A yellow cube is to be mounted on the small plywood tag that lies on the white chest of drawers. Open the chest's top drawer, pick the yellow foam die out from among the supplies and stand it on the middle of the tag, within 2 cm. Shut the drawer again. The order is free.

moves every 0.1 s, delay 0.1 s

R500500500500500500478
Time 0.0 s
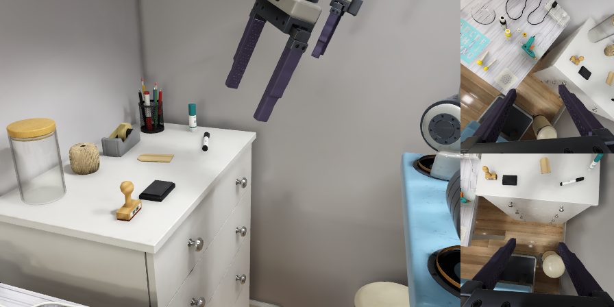C521 R549535500464593506531506595080e621481441 L503534389462592512460473588080e597481360

R499505503500500501500
R496512507500501502500
R492524514500501504500
R488536520501502507500
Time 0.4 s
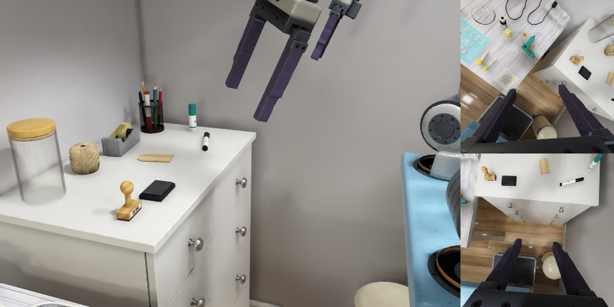C521 R548539502462592506532507595058e620480442 L503534389462592512460473588080e597481360

R486545526501503508500
R485551529501503509500
R483553531501503510500
R483554532501503510500
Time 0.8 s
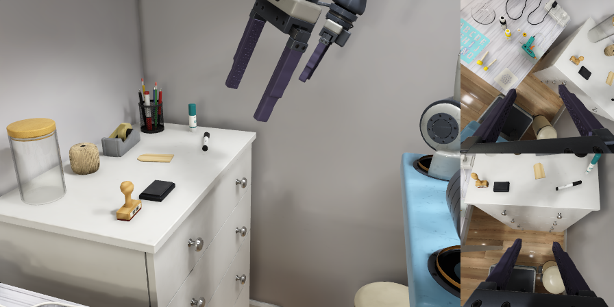C521 R543556511453588508534510594058e614479449 L503534389462592512460473588080e597481360

R483553532502503510500
R483553532502503510500
R484553532502502510500
R484554532502502510500
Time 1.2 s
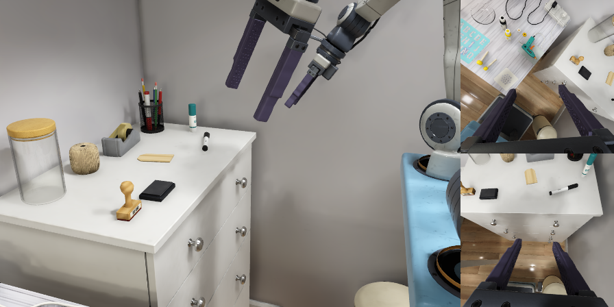C521 R536575522443581511535513593058e604481464 L503534389462592512460472588080e597481360

R484554531502502510500
R484555530503502510500
R485555529503502510500
R486556527503502510500
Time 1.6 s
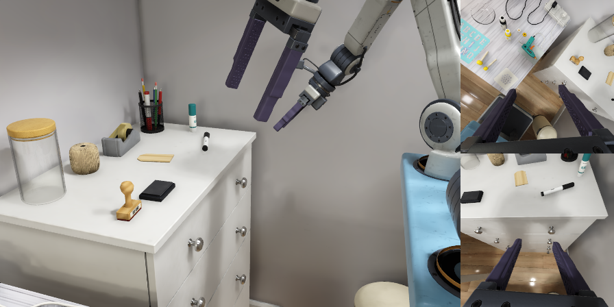C521 R530597534433573514536515592058e594488485 L503534389462592512460472588080e597481360

R487557524503502510500
R489559520503501510500
R490560518503500510500
R491560517503500510500
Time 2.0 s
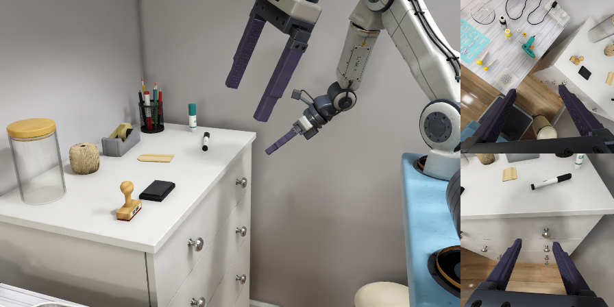C521 R527615540426565516535517592058e586505506 L503534389462592512460472588080e597481360

R486558516503500509500
R479556516503500508500
R471547516
R466537515
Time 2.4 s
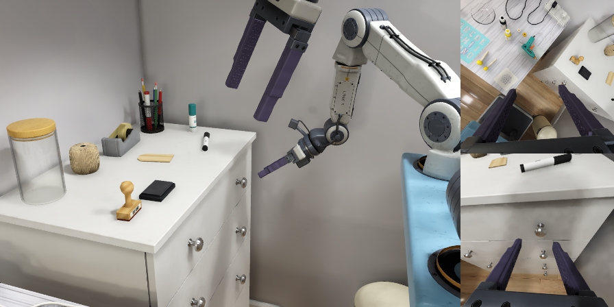C521 R520635546420557517533517593058e579527519 L503534389462592512460472588080e597481360

R465525513
R469516510
R476509507
R483505504
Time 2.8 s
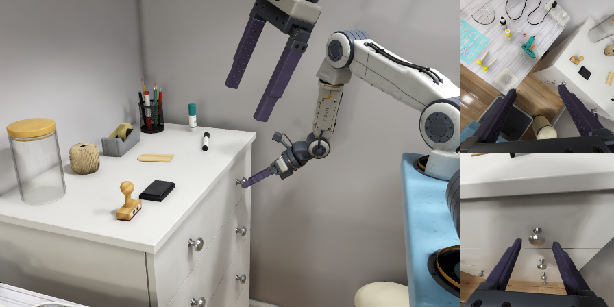C521 R509642550420557518533517593058e572536519 L503534389462592512460473588080e597481360

R490503503
hold
hold
hold
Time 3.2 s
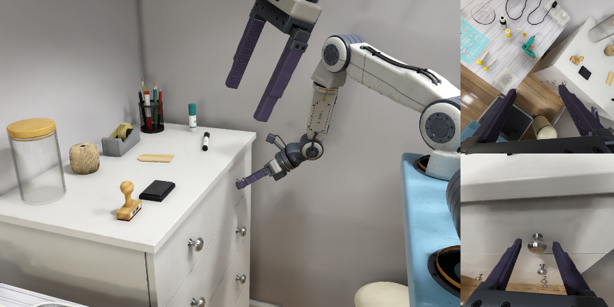C521 R507643551420557518533517593058e570537519 L503534389462592512460473588080e597481360

R500499500500500501460
R500499500500500501460
R500500500500500500462
hold
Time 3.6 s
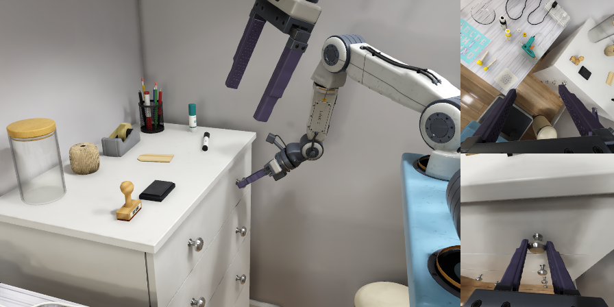C521 R507643551419556518533517593034e570537519 L503534389462592512460473588080e597481360

hold
R503500499
R507500498
R515500495
R524500492
R537500487
R548500483
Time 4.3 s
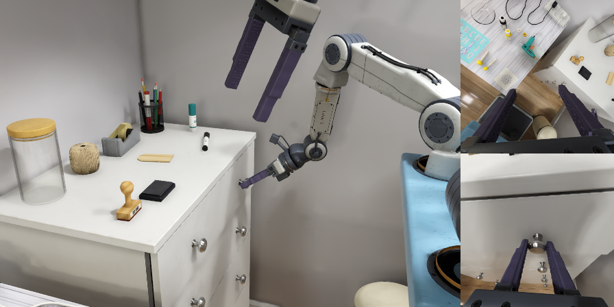C521 R512642549419556518532517593034e573536520 L503534389462592512460473588080e597481360

R557500480
R561500479
R564500478
R566500477
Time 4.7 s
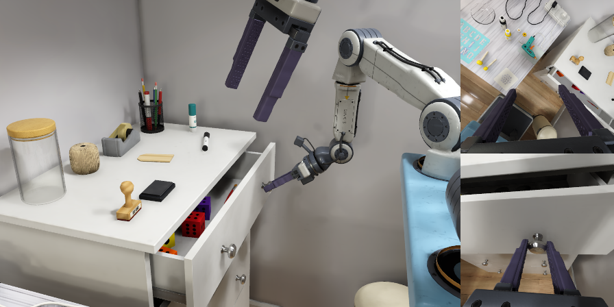C521 R535642541419556518532517593034e585533525 L503534389462592512460473588080e597481360

R566500477
R566500477
R565500477
R565500477
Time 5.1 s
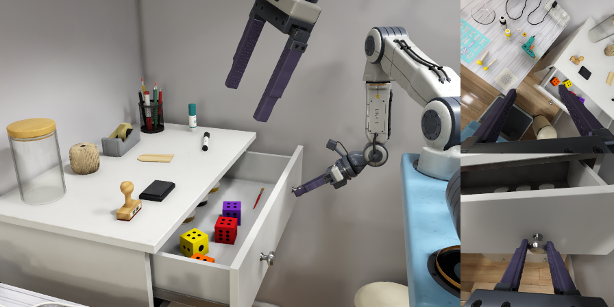C521 R554642534419556518532517593034e605533529 L503534389462592512460473588080e597481360

R565500478
R564500478
R558500480
R550500482
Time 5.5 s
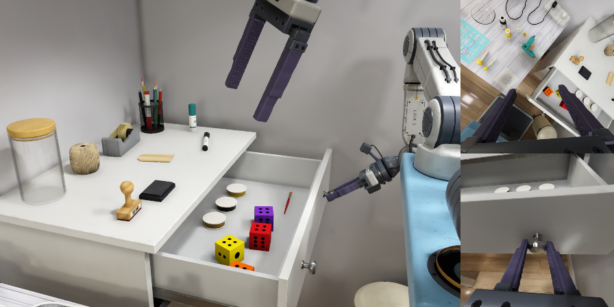C521 R578642526419556517532518593034e630534528 L503534389462592512460473588080e597481360

R539500486
R529500490
R518500493
hold
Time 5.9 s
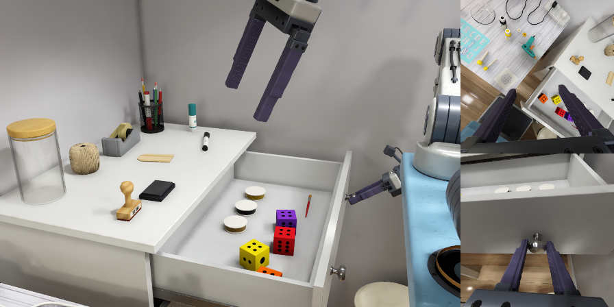C521 R587642523419556517532518593034e644534523 L503534389462592512460473588080e597481360

hold
hold
R500500500500500500500
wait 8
R500500500500500500529
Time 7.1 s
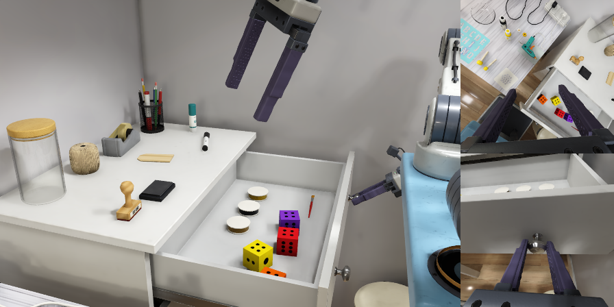C521 R587642522419556517532518593034e644534523 L503534389462592512460473588080e597481360

hold
hold
hold
R502498499
R508492498500501500500
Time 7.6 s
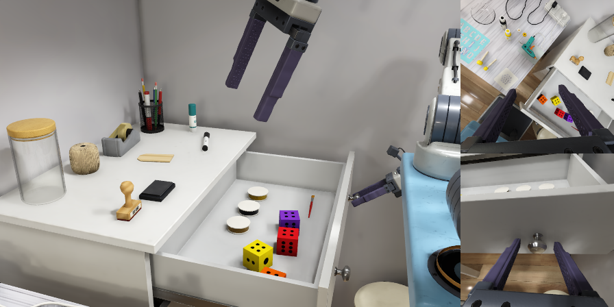C521 R588642522419556517532518593063e645534523 L503534389462592512460473588080e597481360

R515483496
R520467495501500499500
R519453494
R514442494501497498500
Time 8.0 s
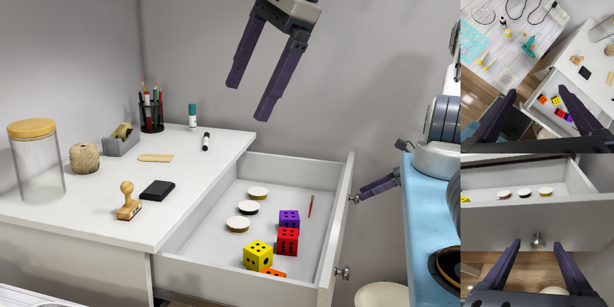C521 R594633521420557518533516593063e648523515 L503534389462592512460473588080e597481360

R504440493501495497500
R486446489502489497500
R469458483502484497500
R454478478502480497500
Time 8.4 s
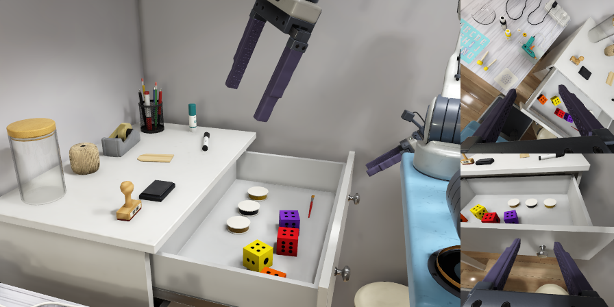C521 R591614517420560511523513596063e638503503 L503534389462592512460473588080e597481360

R446495476503479498500
R442507475503478498500
R441512474503478498500
R440514474503478498500
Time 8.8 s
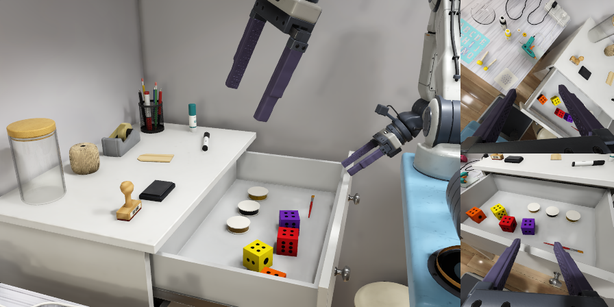C521 R568614508423563489494510599063e620501507 L503534389462592512460473588080e597481360

R440515473503479498500
R442515470503479498500
R444515466504480498500
R447516461504480498500
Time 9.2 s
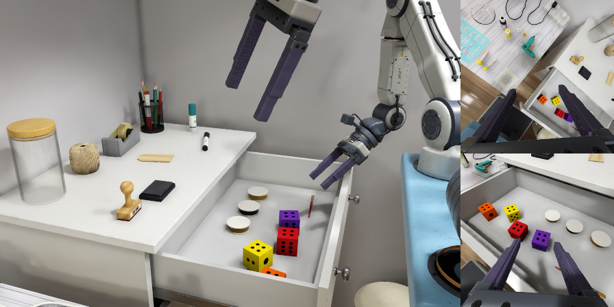C521 R550619498428565475472507596063e597504510 L503534389462592512460473588080e597481360

R450516458504480499500
R453517454504480499500
R455516452504480499500
R458516451504481499500
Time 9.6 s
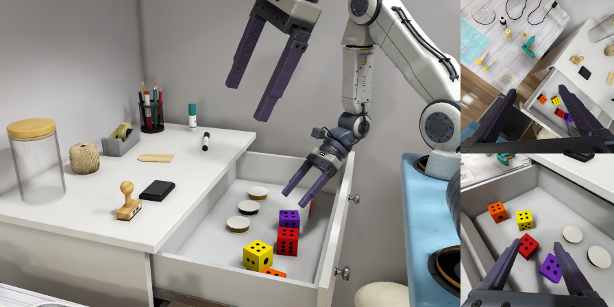C521 R533625483438568461450503586063e576508504 L503534389462592512460473588080e597481360

R460515453503482499500
R465514458503484500500
R471512466503487500500
R479509475502491500500
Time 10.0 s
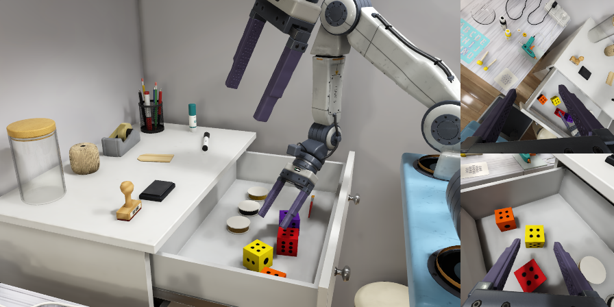C521 R521630468447570452433500575063e560512493 L503534389462592512460473588080e597481360

R486505483501494500500
R492503491
R497501496
hold
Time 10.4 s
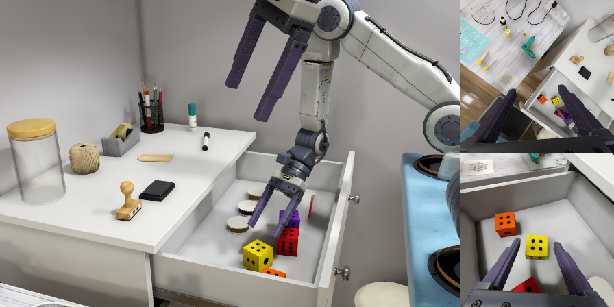C521 R517632463450571450430500571063e556514490 L503534389462592512460473588080e597481360

hold
R498507498
R495516496
R492527493500499500500
R491535491
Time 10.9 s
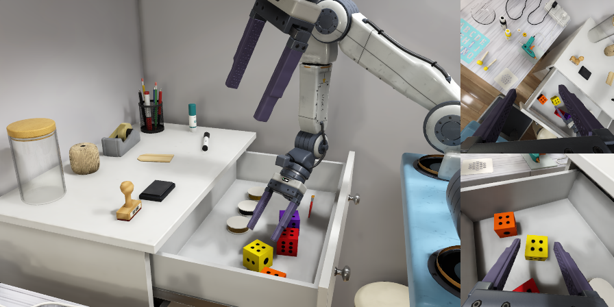C521 R516635462450571450430500571063e553518490 L503534389462592512460473588080e597481360

R491536490
R492532491
R493524493
R495517495
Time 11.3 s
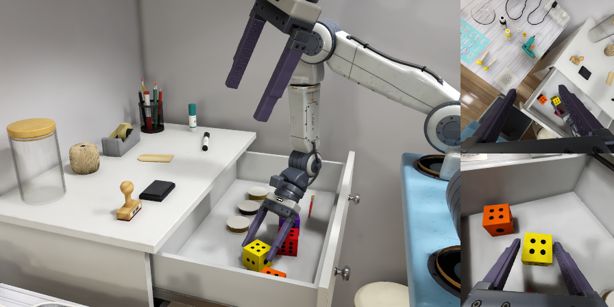C521 R513647459450571450429500570063e546529490 L503534389462592512460473588080e597481360

R497510497
hold
hold
hold
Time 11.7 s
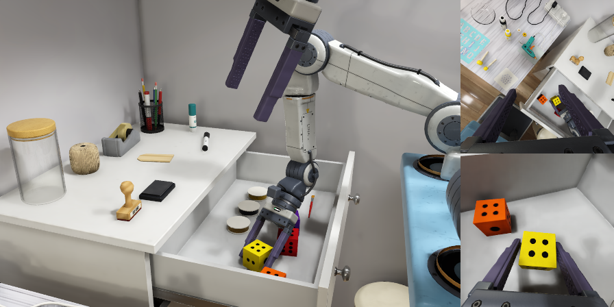C521 R512650458450571450429500570063e544532490 L503534389462592512460473588080e597481360

R500499500500500500495
hold
hold
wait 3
R500500500500500500495
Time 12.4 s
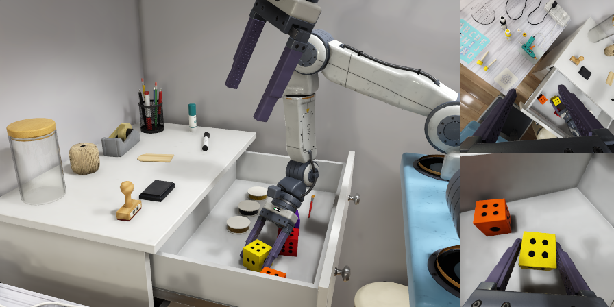C521 R512650458450571450429500570058e545532490 L503534389462592512460473588080e597481360

hold
R500500500500500500495
hold
R500500500500500500495
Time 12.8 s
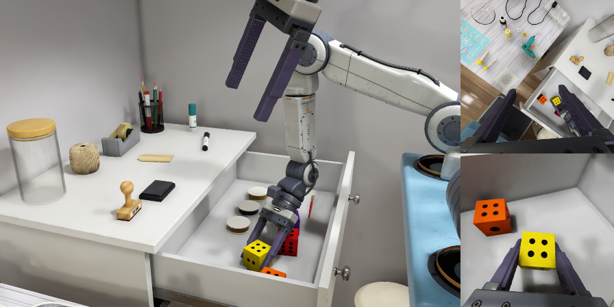C521 R512650458450571450429500570050e545532490 L503534389462592512460473588080e597481360

hold
R500500500500500500495
hold
R500498500500500500495
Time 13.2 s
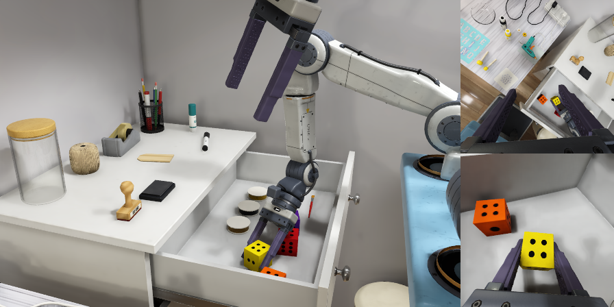C521 R512650458450571450429500570046e545532490 L503534389462592512460473588080e597481360

R500490500
R500479500500500500495
R500462500
R500448500500501500495
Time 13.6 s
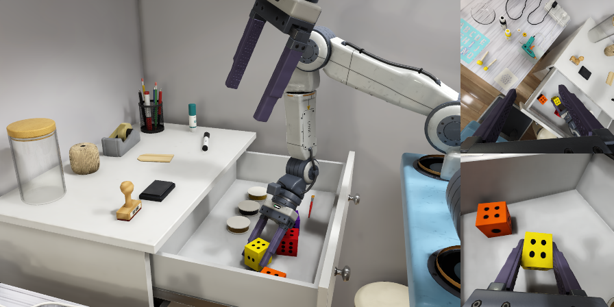C521 R512646458450571450429500570042e547525488 L503534389462592512460473588080e597481360

R500438501500504500505
R499434501500508500505
R498432502500511500505
R496433504500513500505
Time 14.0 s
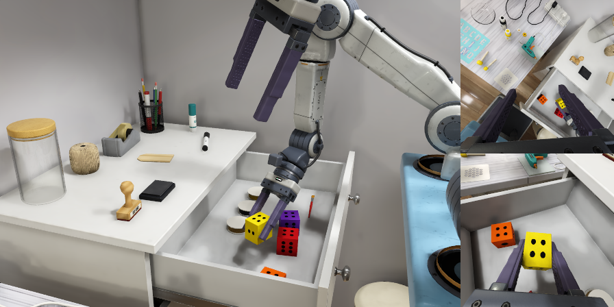C521 R511624459447571453433500575040e559504480 L503534389462592512460473588080e597481360

R489437512499515500505
R479444522499516500505
R467459534500518500505
R458473544500520500500
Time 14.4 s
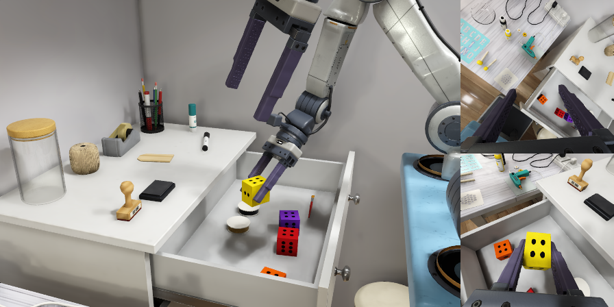C521 R507603464440571463448500585038e574491472 L503534389462592512460473588080e597481360

R454485549500521500505
R452491552500521500500
R452493552500521501505
R453495550500520501500
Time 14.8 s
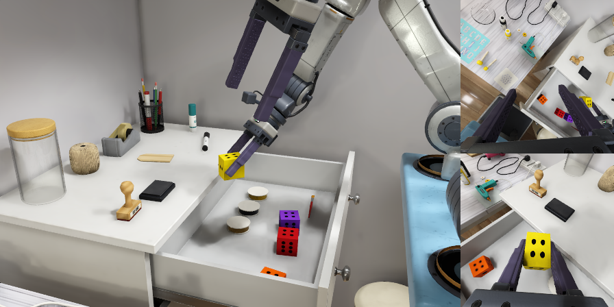C521 R491598481433571479470500595038e571494474 L503534389462592512460473588080e597481360

R458495545500517501505
R465496538500514500500
R474497529500511500500
R481497520500508500505
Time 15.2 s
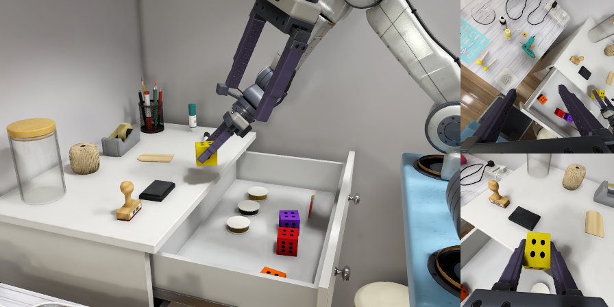C521 R476596497430571493491501600037e565498477 L503534389462592512460473588080e597481360

R489498511
R495499505
hold
hold
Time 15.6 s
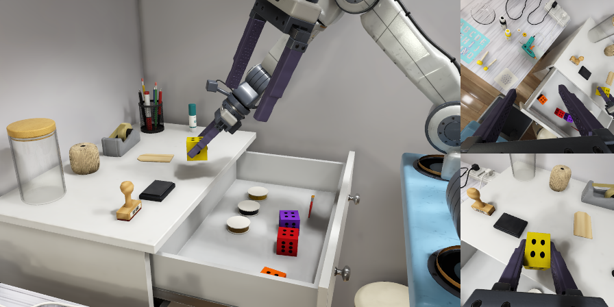C521 R473596500430571496495500600037e564499478 L503534389462592512460473588080e597481360

R494501507501502500500
R487502514501503500500
R476503526500505500500
R468503535500507500500
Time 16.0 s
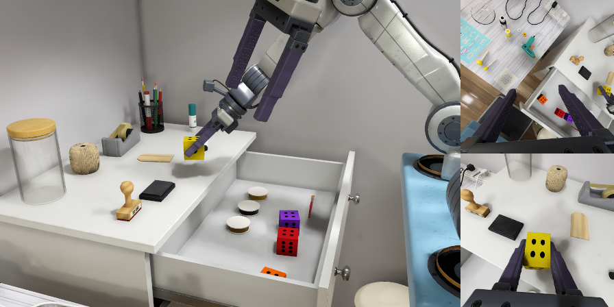C521 R469596504430571499498500600037e562502479 L503534389462592512460473588080e597481360

R461504543500509500500
R457504546501510501500
R456504548501510501500
R456506547500510501500
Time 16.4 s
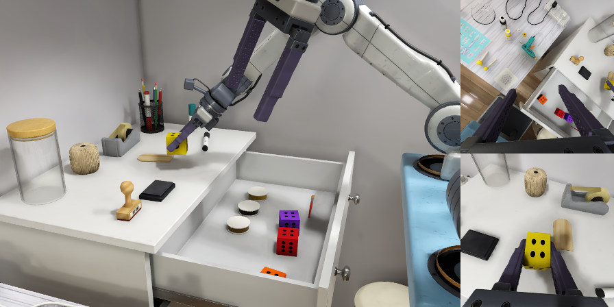C521 R455598519430571506508500600037e553513485 L503534389462592512460473588080e597481360

R460511543500508500500
R466518537500506500500
R476522526
R485524516
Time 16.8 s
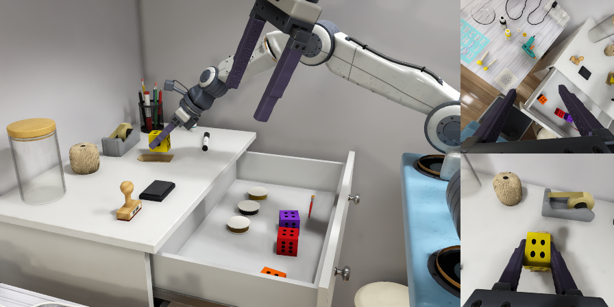C521 R442603533431571511516500599037e546531491 L503534389462592512460473588080e597481360

R491520508
R495515505
R498509502
hold
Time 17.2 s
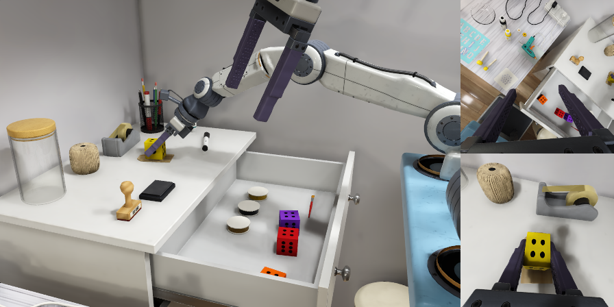C521 R440609535430571512516500599037e544538492 L503534389462592512460473588080e597481360

R500502500
hold
hold
R500500500
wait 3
R500500500500500500529
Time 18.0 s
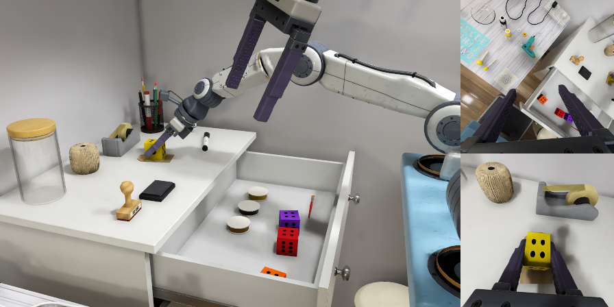C521 R440609535430571512516500599037e544538492 L503534389462592512460473588080e597481360

hold
hold
hold
R500499500
R503494499
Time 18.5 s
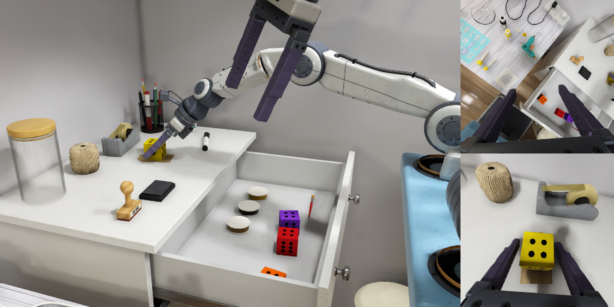C521 R440609535430571512516500599066e544539493 L503534389462592512460473588080e597481360

R507486499
R517473498
R528464498
R542466498500499500500
